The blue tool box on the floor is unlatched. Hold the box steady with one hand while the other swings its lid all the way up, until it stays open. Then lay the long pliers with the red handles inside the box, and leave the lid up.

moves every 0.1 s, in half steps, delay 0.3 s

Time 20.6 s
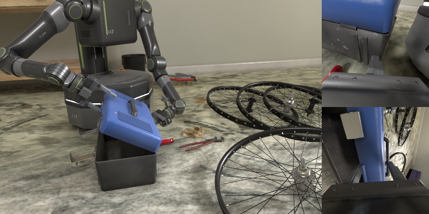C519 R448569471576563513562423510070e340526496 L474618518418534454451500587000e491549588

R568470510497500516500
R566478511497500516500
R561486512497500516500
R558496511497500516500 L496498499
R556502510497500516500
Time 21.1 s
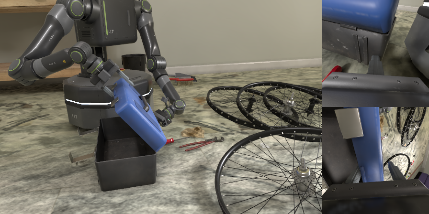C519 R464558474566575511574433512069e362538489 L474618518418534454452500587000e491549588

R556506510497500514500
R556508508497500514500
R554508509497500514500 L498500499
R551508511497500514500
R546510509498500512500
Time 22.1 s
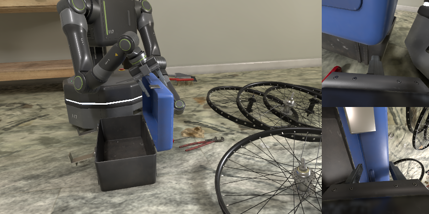C519 R494560479544590508588456514070e418553502 L473618518418533454452500587000e491549587

R514508503498500506500 L498500499
R511506504500500506500
L497498501
R500500500499500502500
hold
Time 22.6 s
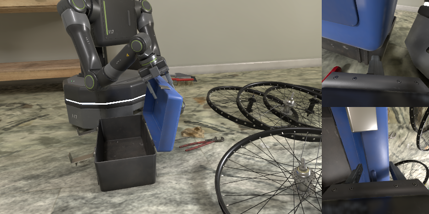C519 R501563480538592506591462515070e427553506 L473619517418533454452500587000e491549587

L498498499
L496500499
hold
hold
R493476496497502495500 L517488506502500501500
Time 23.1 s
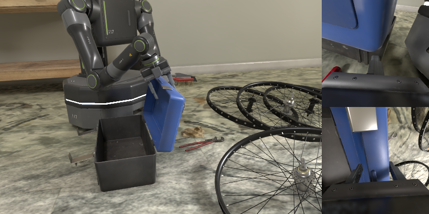C519 R502564480536593506592464515070e429552507 L473619517418534454451500587000e491549587

R486454491496504488500 L537478510502502501500
R480436483493504477500 L558474511501500496500
R478434476490506467500 L573472507499498491500
R483454467485506457500 L589470506496496488500
R487478458482504448500 L600466504493494483500
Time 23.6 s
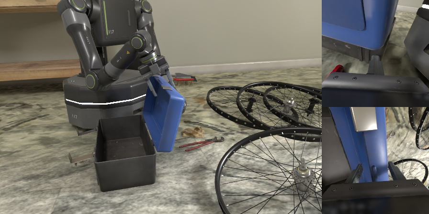C519 R500559479540592504591460514069e427552505 L477617518417534455452499588000e492550589

R480492451478504446500 L604464505490494478500
R471498448473506453500 L604462505489492475500
R454508443468510477500 L603458507488492473500
R439520436465512503500 L601454508487492470500
R439528438472516529500 L599448507487492470500
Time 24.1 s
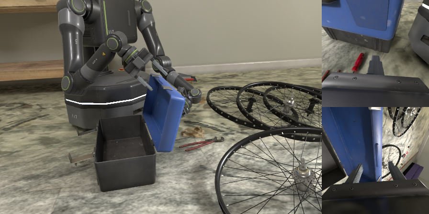C519 R495549469573567489568429519069e401554498 L502608520425543450449510586000e500550595

R442534441479520546500 L596444509487494470500
R435542434474520546500 L596438511487494468500
R427554427467520542500 L590434513485494468500
R424570431470520541500 L586428514484494465500
R430582439478520541500 L580424514484494465500
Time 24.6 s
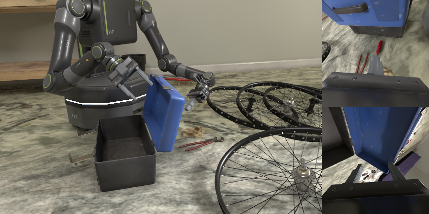C519 R480555452564567464577443529069e386552497 L530595522442555440450534579000e508550603

R436592451487516540500 L575418514486496466500
R442598464492514535500 L570414517486498466500
R455606470495510528500 L564410517485498463500
R473606474498506518500 L553410518485498463500
R485596480499502510500 L543418516487498468500
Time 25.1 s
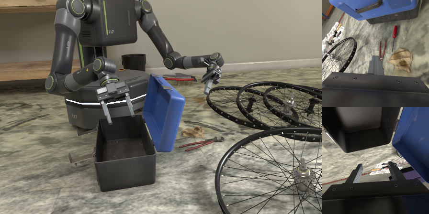C519 R461575434529574440595483524069e385555503 L553575526465562429461559571000e517548612

R492584485500500506500 L533428515488500473500
R497568491 L522442511490500478500
R499548496 L514458509493500483500
R500524500 L507476504497500491500
R500506500
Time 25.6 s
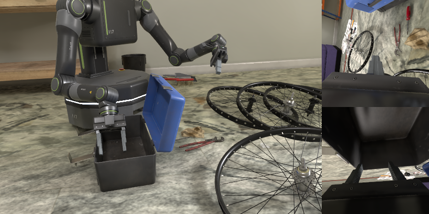C519 R454602427514576437598499520069e389557507 L567552530486560421482577562000e524544620

hold
hold
hold
hold
R503498491
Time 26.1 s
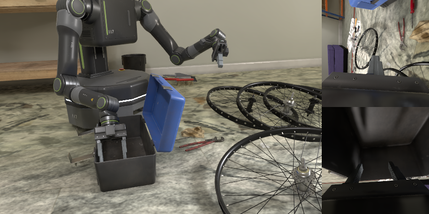C519 R454609427514576437598499520069e391557508 L569546531490559420489580560000e526543622

R504498480
R504498476499500502500
R503498478
R495498471
R487496462500502500500
R482498458500504500500
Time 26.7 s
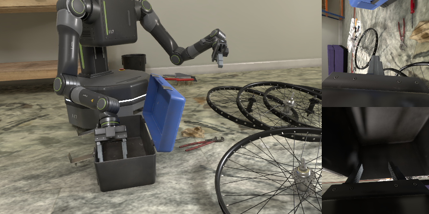C519 R454609422513576437598500520069e392556505 L569546531490559420489580560000e526543621

R480498458500504500500
R480496458 L499498502
R480496460500502500500
R480496460
R482498458497502501500
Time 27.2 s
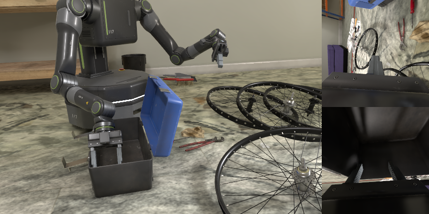C519 R451609412511577437598500518069e393553497 L569546531490559420489580560000e526543622

R480498458497502501500
R482496460
R480496460500502500500
R482496460
R480496458
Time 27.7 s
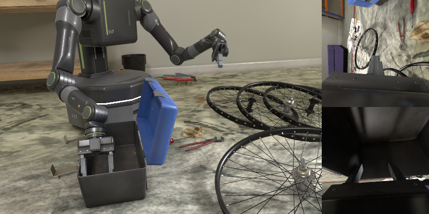C519 R446609400510577437599500516069e393549489 L569546531490559420489580560000e526543622

R482498458
R481498462
R482496465
R485496470
R489496477
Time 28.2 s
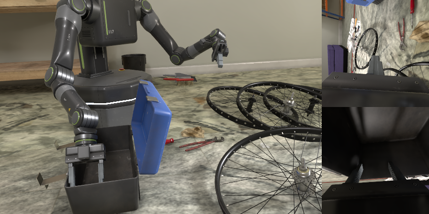C519 R441609389510577437599500515069e396543482 L569546532490559420489580560000e526543622

R493496489
hold
hold
R499474502
R501448504
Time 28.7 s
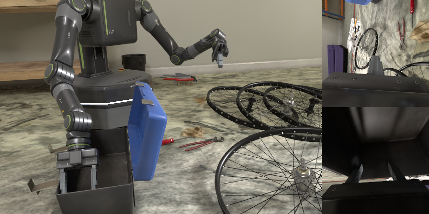C519 R438609383510577437599500515069e399539477 L569546531490559420489579560000e526543622

R507424504501502498500
R516410503503506497500
R530396504506510496500 L500500500
R546392509509514492500
R556394521509520490500
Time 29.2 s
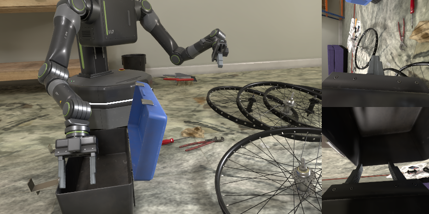C519 R439596384510577437599499514069e393539477 L569546531490559420489580560000e526543622

R564400536512524489500
R567406547515526486500
R566410556515528486500
R568416562517528487500 L499498502
R570420568518528485500
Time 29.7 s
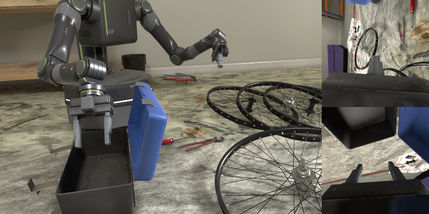C519 R452568390506582443599490496069e396534471 L569547531490559420489580560000e526543622

R577428574518526483500
R582436578519522481500
R587450581521518480500
R593462583521516480500
R594480584523514482500
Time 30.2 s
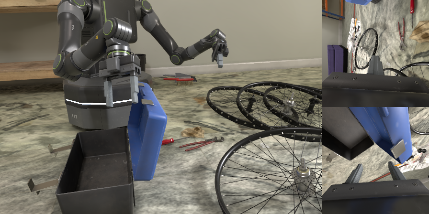C519 R472547408506589455593479469069e412530469 L569546531490559420489580560000e526543622

R594496586523514482500
R591514587521518486500
R587526588521520488500
R580538590520520490500
R576546588520520492500
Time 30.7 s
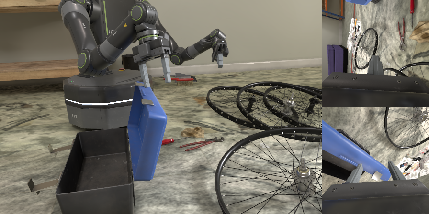C519 R497542431516595473582472450069e433528475 L569547531490559420489580560000e526543622

R572550589519520494500
R568554588521520494500
R565558589521518492500
R565560589521518492500 L500498500
R563564588524518491500
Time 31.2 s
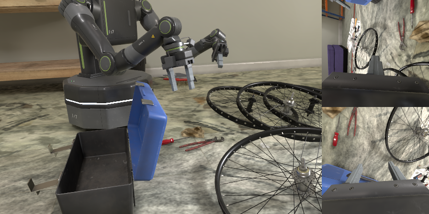C519 R519554455519597488568478430069e449532491 L569547531490559420489580560000e526543622

R562564588525516487500
R558568587526516485500
R556566584525518483500
R549560575523518480500
R540552564520516479500
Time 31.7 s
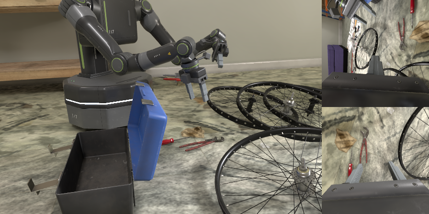C519 R537572480527596506554490416069e457534505 L569547531490559420488580559000e526543622

R530542548515514482500
R522528535511510487500
R511514518507506492500
hold
hold
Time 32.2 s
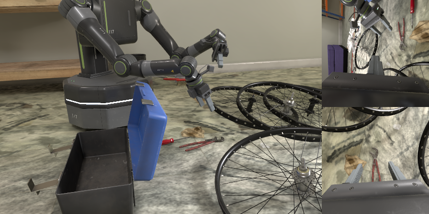C519 R548587498543588518539499408069e457538516 L569547532490559420488580559000e526543622

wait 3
R498502499 L498502499
R500514500e503514499 L498512499e501514498
R500528500e503530499 L500528500e503532499
R500542500e503540499 L500542500e501542498
R500548500e501540498 L498548499e496544499
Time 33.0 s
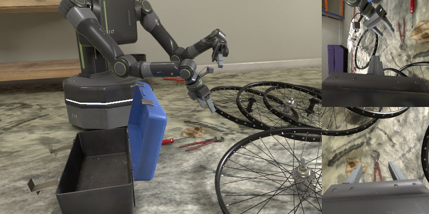C519 R549588499546587519538500407069e457539517 L569547531490559420489580559000e526543622

R498548499e501540498 L497548501e496544499
R498542499e501540498 L500542500e498542499
R499540502e500540500 L500540500e501540498
R499538502e502540501 L498536499e501540498
R500536500e501540498 L498536499e501540498
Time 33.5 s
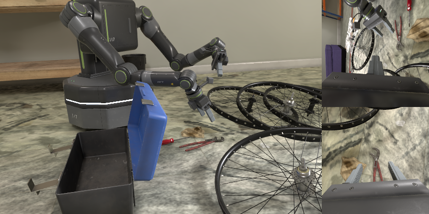C519 R549600499546587519538500407069e457549517 L569559532490559420488580559000e525554622

R498534499e501540498 L500534500e503540499
R498526499e500540500 L500526500e504536499
Re502522501 L500510500
hold
hold
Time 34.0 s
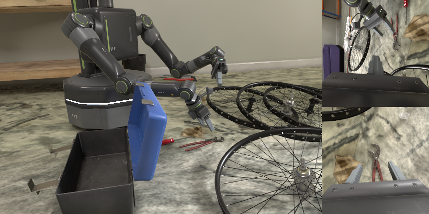C519 R549611499546587519538500407069e457561517 L569570531490559420488580559000e525565622

hold
hold
R503520499502500494482
R503542499503500491500
R501552498503498492500
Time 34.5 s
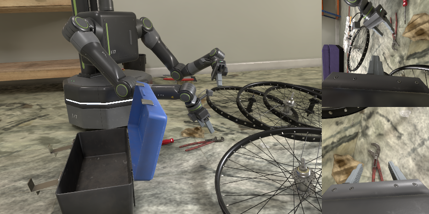C519 R549613499546587519538500407069e457564517 L569571531490559420489580559000e526568622

R501552498
R501548498
R500540500
R500528500
R498520499
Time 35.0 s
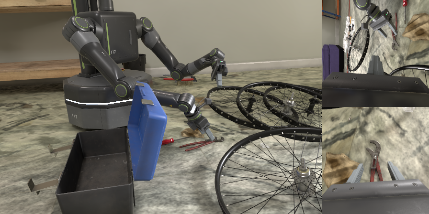C519 R550624499550584521539500408058e456563515 L569571531490559420488580559000e526568622

R500512500
R498512499
hold
L498500499
R497512501500500500460
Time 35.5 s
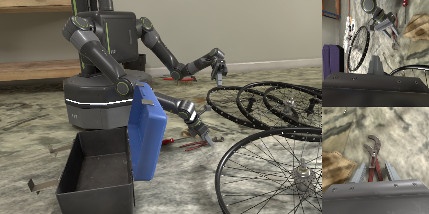C519 R550630499550584521539500408051e458561513 L569571531490559420489580559000e526568621

R497506501500500500460
R497502501500500500460
hold
R499502502500500500460
L499498502
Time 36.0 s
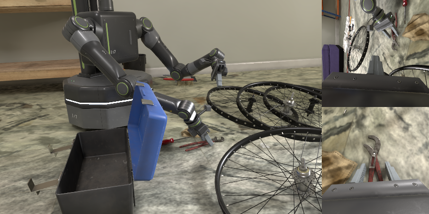C519 R550630499550584521539500408048e458561513 L569572531490559420488580559000e526568621

hold
L500498500
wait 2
R499490504
R499476504
R504458501
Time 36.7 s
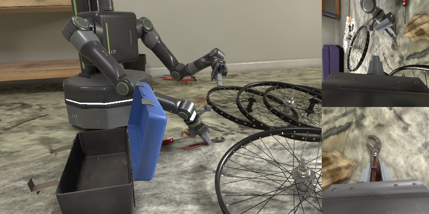C519 R550630498550584521539500408024e458561513 L569571531490559420489580559000e526568622

R502448501
R498440499
R498440499
R498464499
R500488500
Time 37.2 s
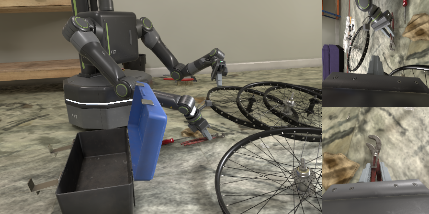C519 R550623499550584521539500408024e456564515 L569571531490559420488580559000e526568622

R500496500
hold
R500492500
R501472504497498501500
R501446509497494503500
